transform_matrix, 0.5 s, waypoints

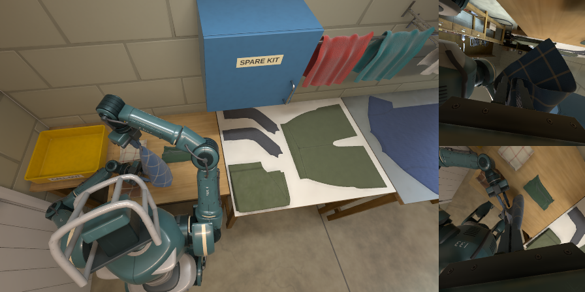R 349 17 430, 0 0 -100, 86 -51 0, 2. L 317 29 147, -36 -93 -4, 93 -36 0, 18. Base. Camera -44 -245 1080, 48 -6 -87, -9 -100 2
right matrix: 0.510 0.860 0.001 0.349 0.860 -0.510 0.002 0.017 0.003 0.000 -1.000 0.430; gripper: 0.002
left matrix: 0.016 0.933 -0.360 0.317 0.040 -0.361 -0.932 0.029 -0.999 0.000 -0.043 0.147; gripper: 0.018
base: 0.000 0.000 0.000

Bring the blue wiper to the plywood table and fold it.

right matrix: 0.508 0.861 0.001 0.349 0.861 -0.508 0.002 0.017 0.002 0.000 -1.000 0.430
left matrix: 0.016 0.933 -0.360 0.317 0.040 -0.360 -0.932 0.029 -0.999 0.000 -0.043 0.147; gripper: 0.006
